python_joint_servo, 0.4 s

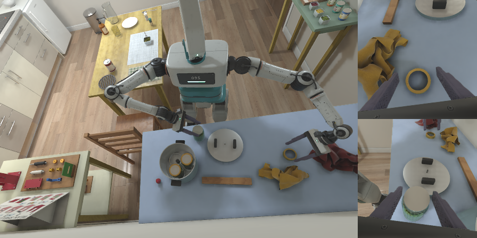R joints 98 49 -115 130 -88 26 -14, 333 2 137, 2 72 -69, 100 -3 0, 75. L joints 44 77 -56 50 -54 86 -108, 408 553 58, 18 -57 -80, -95 -31 0, 94. Torso joints 366. Base. Camera 784 147 1161, -44 -23 -87, -15 97 -19
right.servo_j([1.704, 0.853, -2.009, 2.275, -1.540, 0.460, -0.241])
right.gripper.move(0.075)
left.servo_j([0.772, 1.345, -0.969, 0.877, -0.945, 1.500, -1.883])
left.gripper.move(0.094)
torso.move(0.366)
base.move(0.000, 0.000, 0.000)

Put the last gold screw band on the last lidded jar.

left.servo_j([0.754, 1.319, -0.972, 0.843, -0.942, 1.484, -1.908])
